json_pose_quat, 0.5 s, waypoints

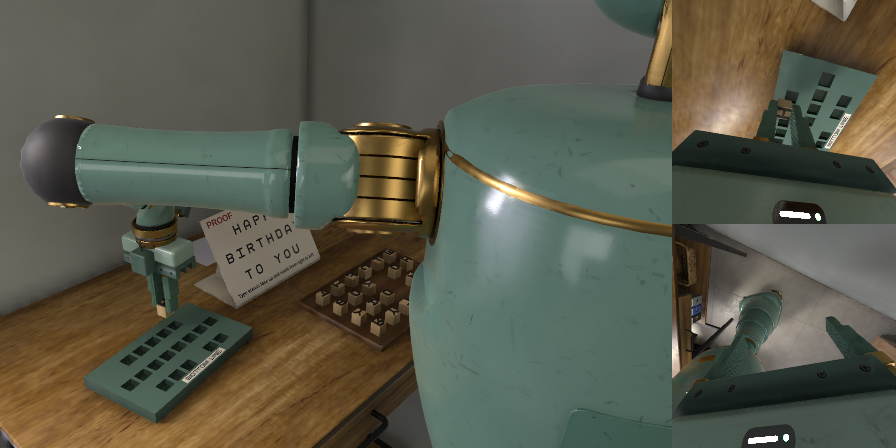R 272 -309 317, 0 0 -100, 0 -100 0, 110. L 277 580 67, 0 -1 -100, -41 -91 1, 19. Base. Camera -517 249 643, 89 6 -46, 8 -100 3
{"right": {"position": [0.272, -0.309, 0.317], "rotation": [0.000, 1.000, -0.001, 0.001], "gripper": 0.110}, "left": {"position": [0.277, 0.580, 0.067], "rotation": [0.004, 0.978, -0.207, 0.003], "gripper": 0.019}, "base": [0.000, 0.000, 0.000]}

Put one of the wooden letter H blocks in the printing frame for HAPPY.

{"left": {"position": [0.278, 0.568, 0.065], "rotation": [0.000, 0.977, -0.211, 0.001], "gripper": 0.000}}
